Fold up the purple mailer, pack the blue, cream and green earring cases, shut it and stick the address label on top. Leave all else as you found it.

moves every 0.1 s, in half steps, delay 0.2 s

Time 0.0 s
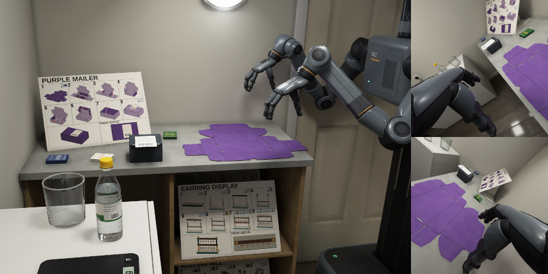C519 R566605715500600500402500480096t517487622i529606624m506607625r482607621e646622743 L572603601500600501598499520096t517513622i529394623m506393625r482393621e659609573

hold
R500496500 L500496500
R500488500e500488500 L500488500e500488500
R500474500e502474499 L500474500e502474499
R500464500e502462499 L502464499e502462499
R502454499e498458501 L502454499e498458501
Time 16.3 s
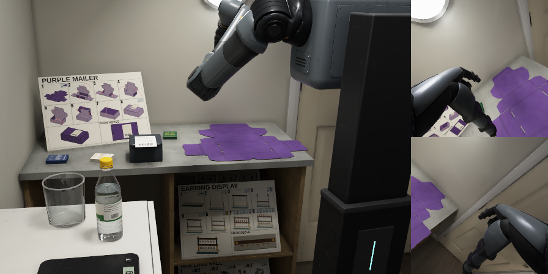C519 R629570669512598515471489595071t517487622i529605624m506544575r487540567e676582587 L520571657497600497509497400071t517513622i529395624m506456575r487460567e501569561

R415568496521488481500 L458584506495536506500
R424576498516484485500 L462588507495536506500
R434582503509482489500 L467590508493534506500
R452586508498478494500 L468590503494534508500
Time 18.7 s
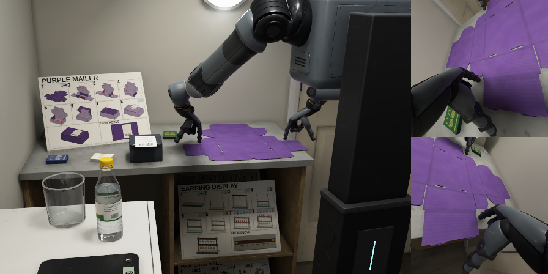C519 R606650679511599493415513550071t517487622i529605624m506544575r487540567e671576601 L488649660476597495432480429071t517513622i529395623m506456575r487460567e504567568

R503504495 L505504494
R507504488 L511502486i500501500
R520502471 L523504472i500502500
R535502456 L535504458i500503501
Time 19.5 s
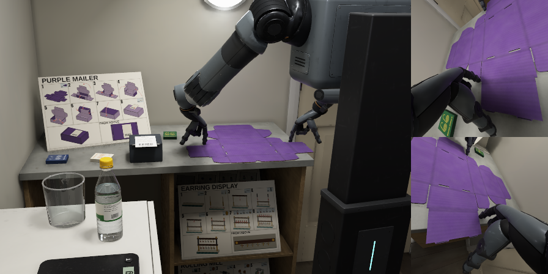C519 R614650669511599494415513551072t517487622i529607623m506544575r487540567e683577591 L497649651476597496433480429069t517513622i529398624m506456575r487460567e501574552

R563502458i499493502 L563506454
R561500461i500500501 L563506454
R564500462i500503500 L563506454
R560500463 L562508456
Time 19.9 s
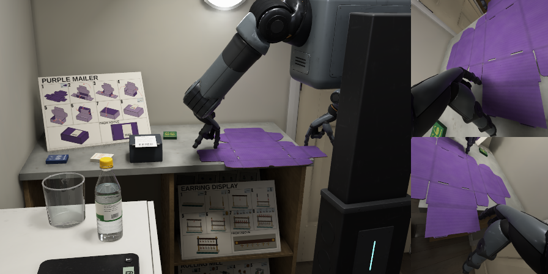C519 R628650659512599494415513551069t517487622i529601624m506544575r487540567e695574581 L510649642476597496433481429065t517513622i528406626m506456575r487460567e502578541

R551500470 L554508463
R539500478 L541508471
R522500489 L524508482
Li500498500
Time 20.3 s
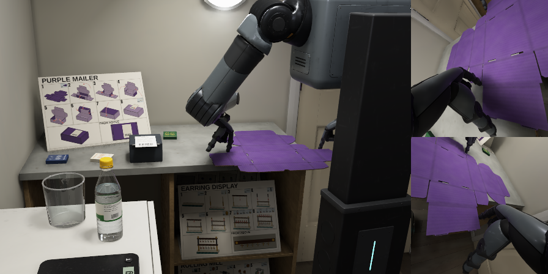C519 R640650652512599494415513551071t517487622i529605624m506544575r487540567e703569574 L522648634476597496433481429065t517513622i528407626m506456575r487460567e505580534

Li500496499
Li500497499
Li500495499
hold
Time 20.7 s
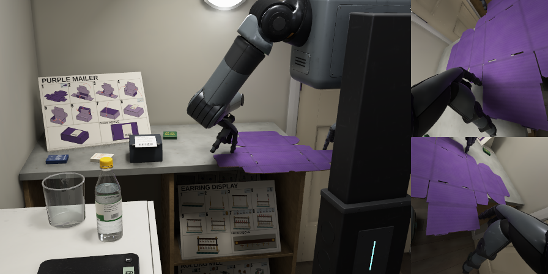C519 R642650651512599494415513551071t517487622i529605624m506544575r487540567e704569574 L523648633476597496432481429064t517513622i528407626m506456575r487460567e505580533

hold
Li500495499
Li500496499
hold
Li500494499
R498498501t500501500i500499500 L501506496
R492486500499504498500 L494498495
R484474501496508495500t500503501i500498501 L488490495
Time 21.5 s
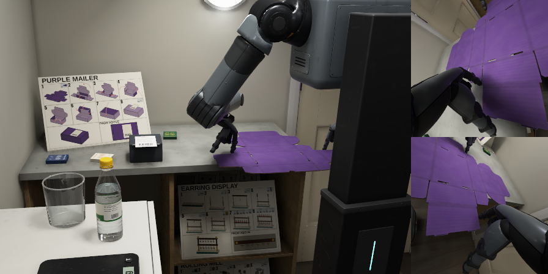C519 R642650651512599493415514551071t517487622i529605624m506544575r487540567e703569574 L523648633476597496432481429065t517513622i528406626m506456575r487460567e505580533

R469466509494516493500t500506502i500495502 L482478497500502500500
R457464523493526492500t500509501i499493501 L486474496502506499500i500495499
R449474545491532490500t500508501i499492501 L505482496508516498500i501494499
R444488565491534490500t500507500i499490499 L525492499514526498500
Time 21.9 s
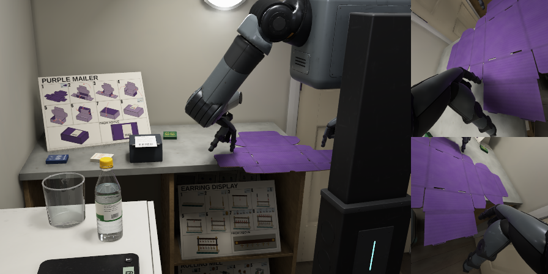C519 R637644652514598489421518558065t517491623i529601625m506544575r487540567e700571576 L521645632476597496431480430068t517513622i528401625m506456575r487460567e502579532

R446496579491534490500t500508497i499490495 L535498500518532497500
R448500585491534490500t500511492i499490492 L541502496520532496500
R453500579491534490500t500512487i500495493 L541502490520530496500
R454500570493536492500t500505493i500496493 L544500487520530496500
